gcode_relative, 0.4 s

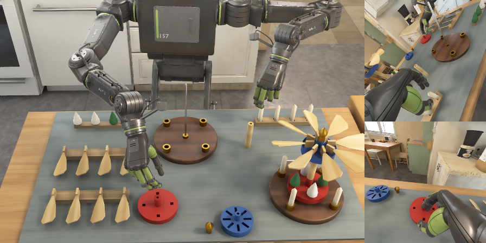R 703 -9 81, 9 48 -87, 98 -18 0, 31, tips 15 24 124, 23 70 125, 6 70 125, -10 40 66, -21 39 60. L 369 302 109, -1 -1 -100, -91 42 0, 32, tips 15 -24 124, 23 -70 125, 6 -71 125, -10 -40 66, -21 -39 59. Base. Camera 1512 104 1008, -75 -4 -66, -6 100 0

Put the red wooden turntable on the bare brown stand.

T1 G91 G1 X24.5 Y-1.5 Z19.6 A3.1 B-0.6 C-8.8 S31.3
T2 G91 G1 X0.0 Y0.0 Z0.0 A0.0 B0.0 C0.0 S31.7
